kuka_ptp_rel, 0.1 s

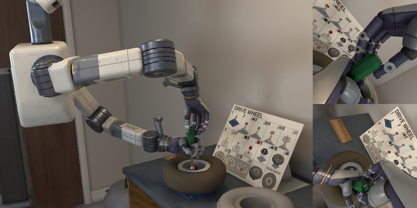R joints 101 31 -114 94 91 -55 24, 554 -99 1107, -26 -22 -94, 73 59 -34, 25, tips 15 28 124, 21 69 126, 4 67 125, -12 62 122, -27 63 109. L joints 31 12 -66 81 119 19 7, 568 -157 1052, 23 -97 -3, -97 -23 6, 10, tips 9 -8 123, 20 -32 83, 5 -33 82, -9 -30 79, -18 -32 71. Torso joints 881. Base. Camera 86 -1429 1562, 24 94 -24, 96 -26 -6

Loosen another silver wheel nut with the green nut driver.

R: PTP_REL {A1 -1.56, A2 -0.14, A3 2.08, A4 -1.86, A5 3.71, A6 -1.83, A7 -15.00}
R: GRIP(10.1)
R: SET_thumb({thumb_x -0.1, thumb_y -1.4, thumb_z 0.1})
L: GRIP(9.9)
